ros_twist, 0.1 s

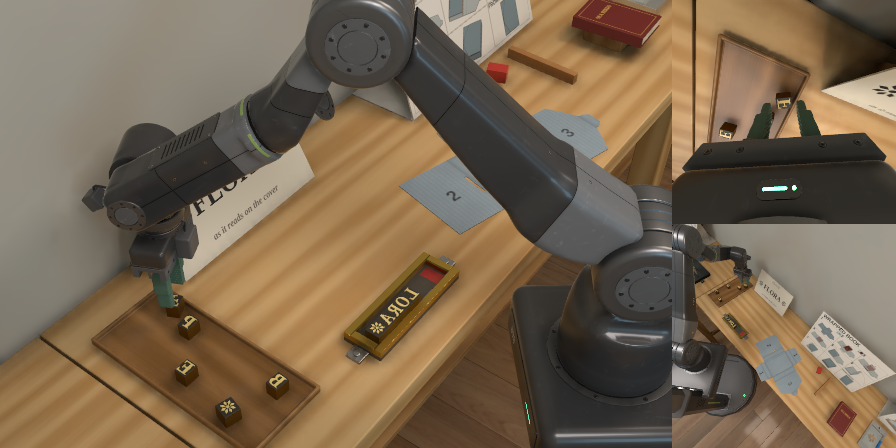R 640 -131 874, 0 0 -100, -21 -98 0, 34. Camera 412 769 1830, 0 -73 -68, -100 1 -1

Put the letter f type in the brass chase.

twist: {linear: {x: 0.005, y: -0.007, z: -0.059}, angular: {x: 0.00, y: 0.00, z: 0.00}}
gripper: {position: 0.034}
